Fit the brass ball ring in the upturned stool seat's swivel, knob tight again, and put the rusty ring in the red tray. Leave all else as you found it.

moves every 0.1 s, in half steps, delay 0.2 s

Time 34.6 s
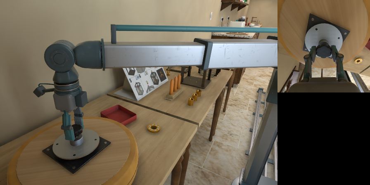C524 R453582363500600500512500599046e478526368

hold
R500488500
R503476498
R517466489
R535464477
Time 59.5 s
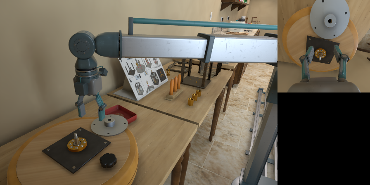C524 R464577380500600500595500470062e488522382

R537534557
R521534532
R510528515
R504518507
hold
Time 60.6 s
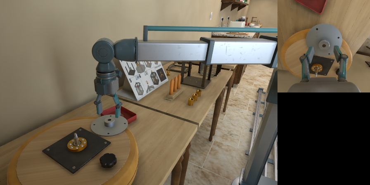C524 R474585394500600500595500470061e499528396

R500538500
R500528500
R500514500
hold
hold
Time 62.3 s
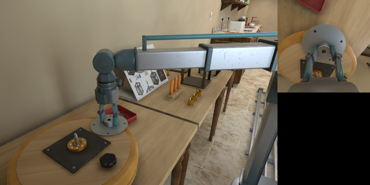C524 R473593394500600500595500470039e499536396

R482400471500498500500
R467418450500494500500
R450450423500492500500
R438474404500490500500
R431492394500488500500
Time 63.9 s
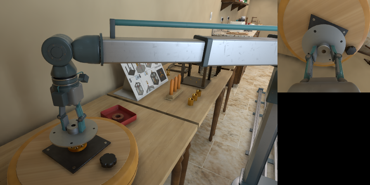C524 R452578363500600500598500481039e477522368

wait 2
R503506501
R503516501
R503524501
R502524499
R502522499
R502516499
R500508500
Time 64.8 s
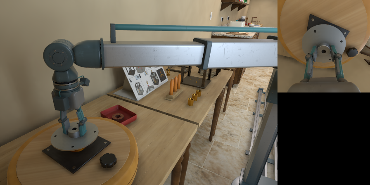C524 R453582363500600500598500481039e477526368

hold
hold
hold
R503504501
R503514501
R502520499
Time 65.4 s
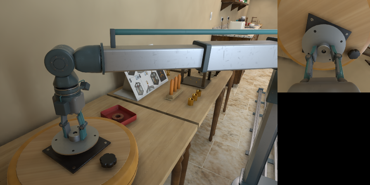C524 R453585363500600500598500481039e477528368

R500522500500498500520
hold
hold
hold
hold
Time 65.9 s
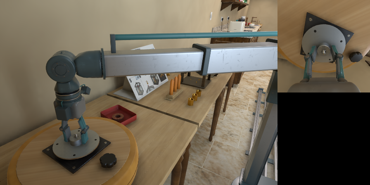C524 R453588363500600500598500482049e477532368

R500502500
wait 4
R500502500
hold
hold
hold
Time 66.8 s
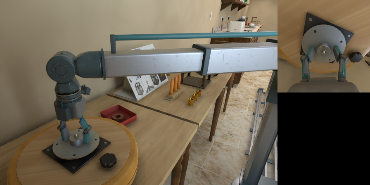C524 R453589363500600500598500482060e477532368

R499482498
R501464497500496500500
R513444491500478500500
R531438482500450500500
R551446469500416500500
R565462458500390500503
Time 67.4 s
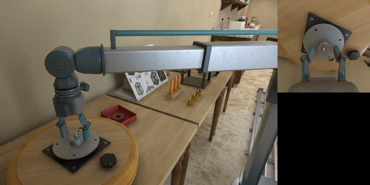C524 R453584362500600500599500486060e478528367

R574482452499374498500
R577494450499368498500
R578504452499366498500
R576514451498370501500
R565528458498386501500
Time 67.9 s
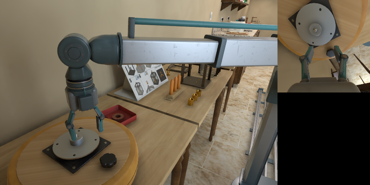C524 R467577354500600500581500559063e491521360

R552540466500410500500
R532540479500444500500
R517532489500470500500
R506518498
R502508499
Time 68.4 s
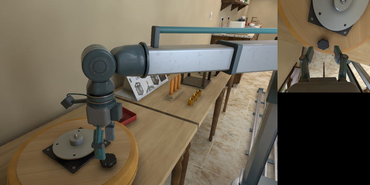C524 R480582345500600500516500599063e504526353

R500502500
hold
hold
R500512500
R500526500
R498540501
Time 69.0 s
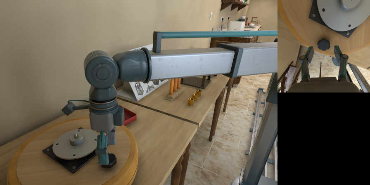C524 R480585345500600500511500599063e504528352

R498546501
R500540500
R500530500
R500516500
hold
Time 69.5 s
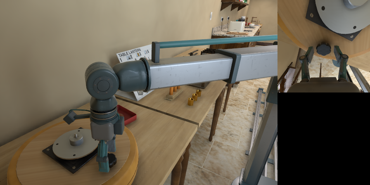C524 R480592345500600500511500599063e504535352

hold
R500500500500500500470
hold
hold
hold
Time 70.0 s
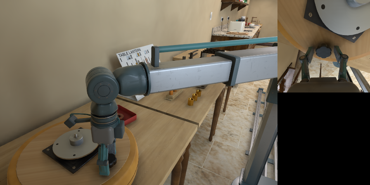C524 R480594345500600500511500599063e504537352

hold
hold
hold
hold
R500482500
R498460501
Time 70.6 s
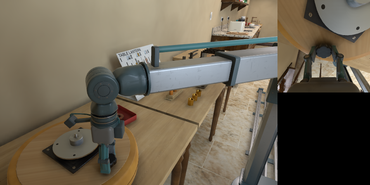C524 R480594345500600500511500599046e504537352

R492426505
R480404513
R453410530500496500500
R426432548500494500500
R403466563499492498500
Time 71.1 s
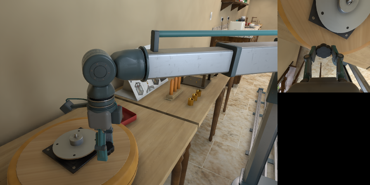C524 R478582346500600500511500599046e503528353

R393488567499492498500
R401506564500492500500
R418514553
R446518535501496502500
R470518520
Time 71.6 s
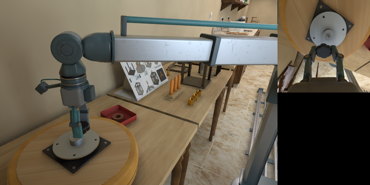C524 R458576359501600499506501600046e484520364

R488514508
hold
hold
R500500500
hold
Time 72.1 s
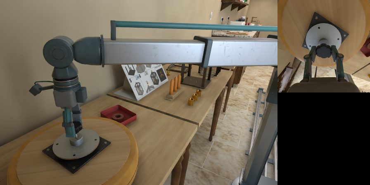C524 R453579363500600500504500600046e477523368

hold
R500504500
R500510500
R500514500
R500516500
R500516500
R500514500
R500510500
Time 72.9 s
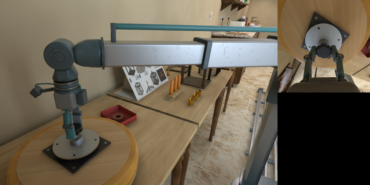C524 R453581363500600500504500600046e477525368

hold
hold
R500502500502516499500
R500502500502538499500
R500502500500578500500
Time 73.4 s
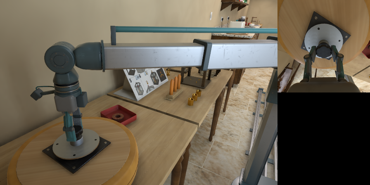C524 R453583363500600500505500600046e477527368

R500502500500612500500
R500502500502636499500
R500502500502644499500
R500502500500646500500
R500502500502646499500
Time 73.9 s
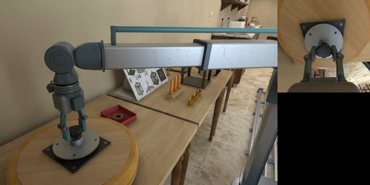C524 R453583363500600500567500574046e477527368

R500502500502646499500
R500502500500646500500
R500502500500646500500
R500502500500646500500
R500502500499646498500
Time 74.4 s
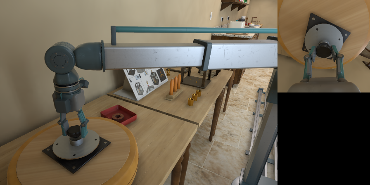C524 R453583363500600500597500475046e477527368

R500502500500646500500
R500502500500646500500
R500502500500646500500
R500502500500646500500
R498502501500646500500
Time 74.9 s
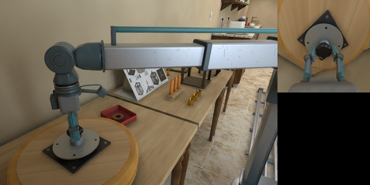C524 R453583363500600500524500403046e477527368

R498502501500646500500
R498502501500646500500
R500502500500646500500
R500502500500646500500
R500502500500646500500
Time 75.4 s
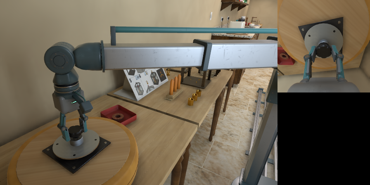C524 R453583363500600500425500434046e477527368

R500502500500646500500
R500502500500646500500
R500502500500646500500
R500502500500646500500
R500502500500640500500
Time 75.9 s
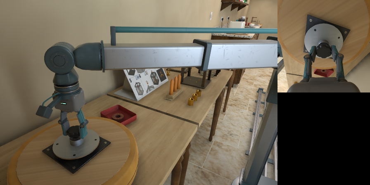C524 R453583363500600500406500535046e477527368

R500502500500598500500
R500502500500552500500
hold
hold
hold
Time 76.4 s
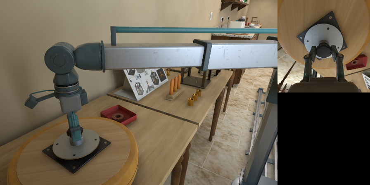C524 R453583363500600500456500590046e477527368

R500502500500496500510
R500500500500492500509
R500500500500484500500
R500500500500474500500
R500500500500438500500
R500500500500398500500
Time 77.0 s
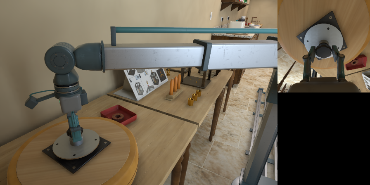C524 R453583363500600500453500588054e477527368

R500500500500370500500
R500500500500360500500
R500500500500356500500
R500500500500356500500
R500500500500356500500
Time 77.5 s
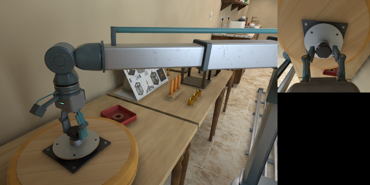C524 R453583363500600500407500537055e477527368

R500500500500356500500
R500500500500356500500
R500500500500356500500
R500500500500356500500
R500500500500356500500
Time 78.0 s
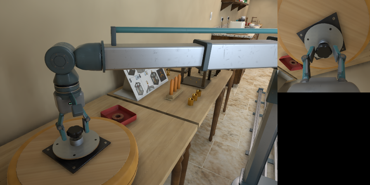C524 R453583363500600500423500436055e478527368

R500500500500356500500
R500500500500356500500
R500500500500356500500
R500500500500356500500
R500500500500356500500
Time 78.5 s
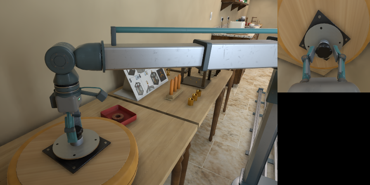C524 R453583363500600500519500402055e478527368

R500500500500356500500
R500500500500356500500
R500500500500356500500
R500500500500356500500
R500500500500356500500
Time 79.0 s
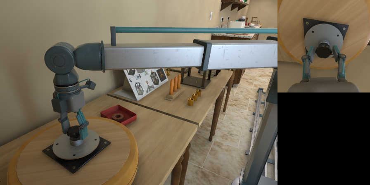C524 R453583363500600500595500470055e477527368

R500500500500356500500
R500500500500366500481
R500500500500408500500
R500500500500458500500
R500500500500496500500
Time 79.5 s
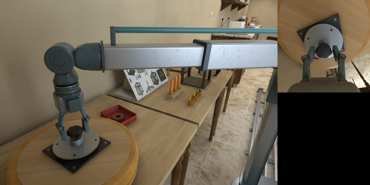C524 R453583363500600500573500568055e477527368

R500500500500518500500
R500500500500558500500
R500500500500600500500
R500500500500630500500
R500500500500642500500
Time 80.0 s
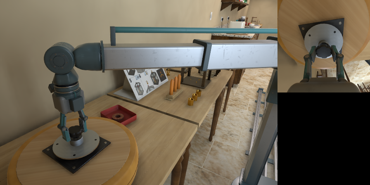C524 R453583363500600500568500574046e477527368

R500500500500644500500
R500500500500644500500
R500500500502644499500
R500500500502644499500
R500500500502646499500
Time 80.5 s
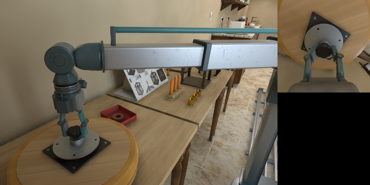C524 R453583363500600500598500482046e477527368

R500500500500646500500
R500500500500644500500
R500500500500644500500
R500500500500644500500
R500500500502646499500
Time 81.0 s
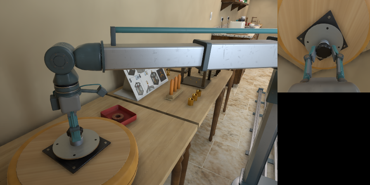C524 R453583363500600500531500405046e477527368

R500500500502644499500
R500500500502644499500
R500500500502644499500
R500500500502646499500
R500500500502646499500
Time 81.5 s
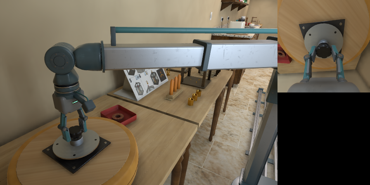C524 R453583363500600500431500427046e477527368

R500500500502644499500
R500500500502644499500
R500500500502644499500
R500500500500644500500
R500500500500638500500
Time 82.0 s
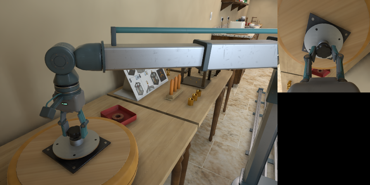C524 R453583363500600500403500526046e478527368

R500500500500598500500
hold
hold
hold
hold
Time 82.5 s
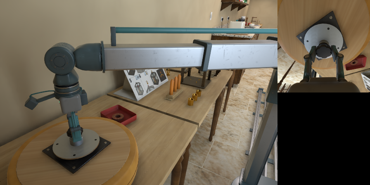C524 R453583363500600500455500589046e477527368

R500500500499496498510
R500500500499492498509
R500500500500486500500
R500500500500476500500
R500500500500438500500
R500500500499398498500
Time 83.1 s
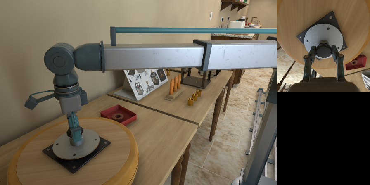C524 R453583363500600500453500588051e477527368

R500500500499368498500
R500500500499358498500
R500500500498356501500
R500500500498354501500
R500500500500354500500
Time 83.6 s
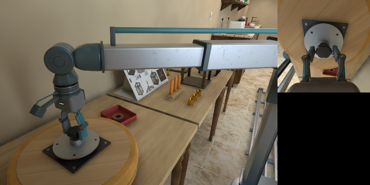C524 R453583363500600500407500536055e477527368

R500500500500354500500
R500500500500354500500
R500500500500354500500
R500500500500354500500
R500500500500356500500
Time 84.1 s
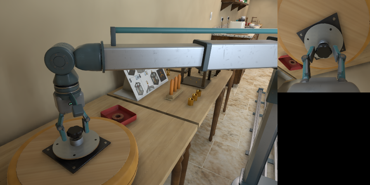C524 R453583363500600500424500434055e477527368

R500500500500356500500
R500500500500354500500
R500500500500354500500
R500500500500354500500
R500500500500354500500
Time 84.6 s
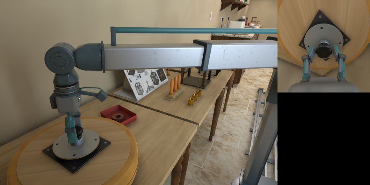C524 R453583363500600500522500402055e477527368

R500500500500354500500
R500500500500354500500
R500500500500356500500
R500500500500356500500
R500500500500354500500
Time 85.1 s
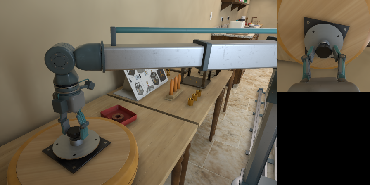C524 R453583363500600500597500474055e477527368

R500500500500354500500
R500500500500362500481
R500500500500406500500
R500500500500456500500
R500500500500496500500
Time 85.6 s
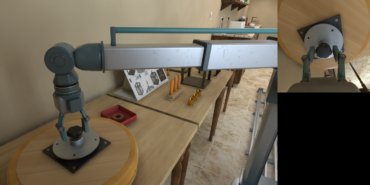C524 R453583363500600500569500572055e477527368

R500500500500520500500
R500500500500560500500
R500500500500600500500
R500500500500630500500
R500500500500642500500
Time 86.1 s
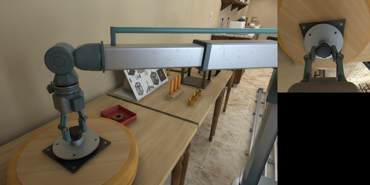C524 R453583363500600500564500577046e477527368

R500500500500646500500
R500500500500646500500
R500500500500646500500
R500500500500646500500
R500500500500646500500
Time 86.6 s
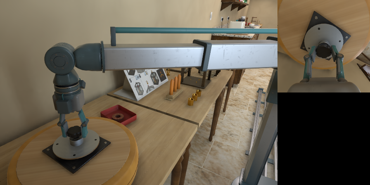C524 R453583363500600500599500486046e477527368

R500500500502646499500
R500500500502648499500
R500500500500648500500
R500500500500646500500
R500500500500646500500
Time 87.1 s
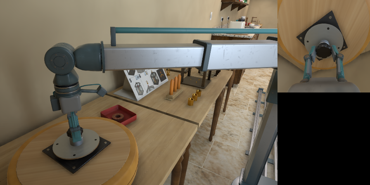C524 R453583363500600500534500406046e477527368

R500500500500646500500
R500500500502646499500
R500500500502646499500
R500500500502646499500
R500500500502646499500
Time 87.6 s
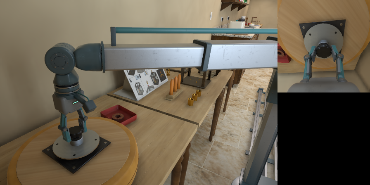C524 R453583363500600500433500426046e477527368

R500500500502646499500
R500500500502646499500
R500500500500648500500
R500500500500648500500
R500500500500638500500
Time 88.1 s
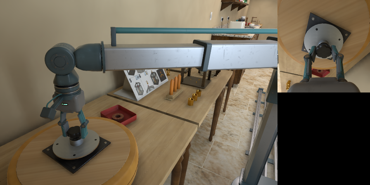C524 R453584363500600500403500525046e478527368

R500500500500598500500
hold
hold
R500500500500504500500
hold
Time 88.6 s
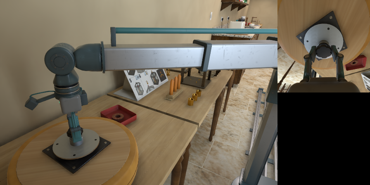C524 R453584363500600500455500589046e477527368

hold
R500500500500496500510
R500500500500492500509
R500500500500486500500
R500500500500474500500
